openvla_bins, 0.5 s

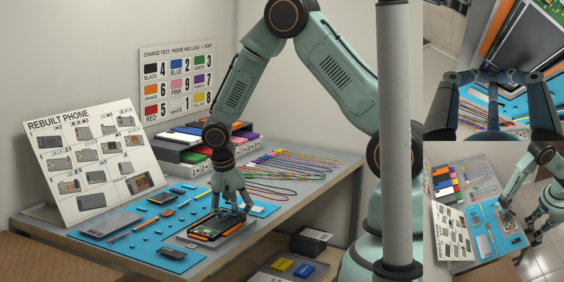R 63 200 1540, 20 89 40, -83 -7 56, 12, tips 0 -14 134, 11 7 133, -13 7 133. Base. Camera 614, 1 -96 -26

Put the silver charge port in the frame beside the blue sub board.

128 126 128 128 128 128 32 128 123 129 132 131 129 123 131 130 128 128 128
